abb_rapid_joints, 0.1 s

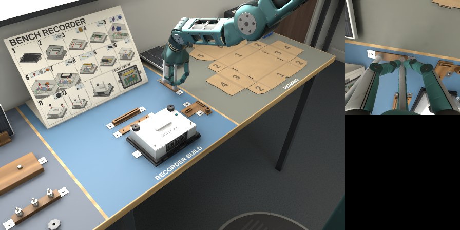R joints -3 32 40 -25 -37 -142, 593 -2 842, 0 0 -100, -94 34 0, 6, tips 0 -12 152, 9 5 152, -9 5 152. Torso joints 824. Base. Camera -103 643 1486, 56 -51 -65, -67 -74 1
MoveAbsJ [-2.9,31.7,40.5,-24.7,-36.9,-142.1], vmax, fine, tool0;
g_MoveTo 5.5;
Set_thumb [0.0,-12.3,152.2];
Set_index [9.3,5.4,152.4];
Set_middle [-8.8,5.1,151.9];
Set_torso [823.9];
Set_base [0.0,0.0,0.0];

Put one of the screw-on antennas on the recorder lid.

MoveAbsJ [-2.9,31.3,41.6,-24.3,-37.6,-142.6], vmax, fine, tool0;
g_MoveTo 0.0;
Set_thumb [0.0,0.8,145.7];
Set_index [-7.0,-4.2,142.0];
Set_middle [7.2,-4.3,141.7];
Set_base [0.1,0.0,0.0];
